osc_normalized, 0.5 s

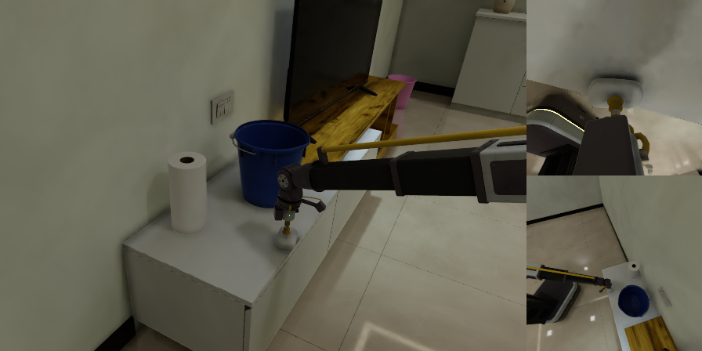R 320 -715 36, 0 0 -100, -28 -96 0, 0. Camera 802 162 793, -36 -79 -49, -92 38 6

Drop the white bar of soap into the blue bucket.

[-0.001, -0.002, -0.073, 0.000, 0.000, 0.000, 1.00]
